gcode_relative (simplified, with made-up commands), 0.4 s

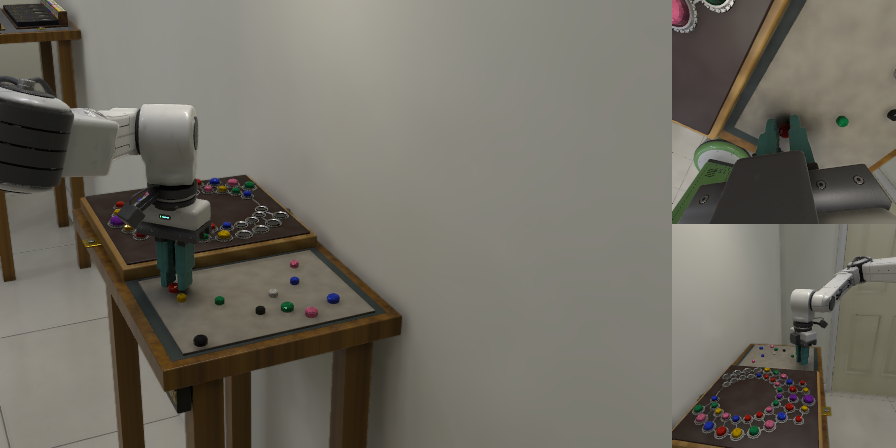R 666 -183 22, 0 0 -100, 51 -86 0, 17. Base. Camera 108 -1163 600, 61 69 -40, 76 -65 4

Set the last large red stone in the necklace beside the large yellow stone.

G91 G1 X30.7 Y11.5 Z29.5 A0.0 B-0.1 C-6.7 S0.0
